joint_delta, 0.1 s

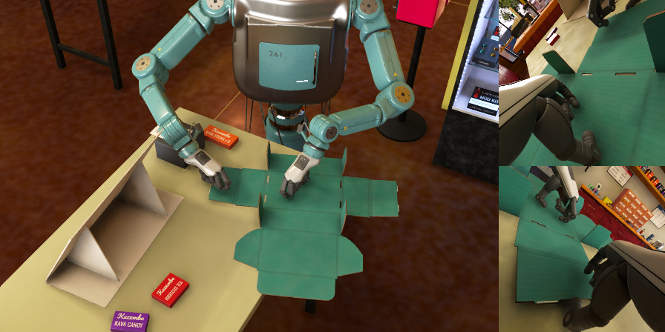R joints 59 46 -56 84 91 -46 -32, 586 -189 7, 6 23 -97, 61 76 22, 29, tips 15 17 107, 16 77 108, 6 44 74. L joints 65 23 -64 89 44 -63 22, 579 42 -1, 0 0 -100, -80 60 0, 28, tips 16 -17 107, 16 -76 107, 6 -44 74. Torso joints 232. Base. Camera 1859 26 1385, -70 -7 -71, -9 100 -1

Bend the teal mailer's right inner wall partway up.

R468491553464613487384499t501500500i500500500m500500500 L496501498497500505497502t500501501i500499500m500501499 B500500500
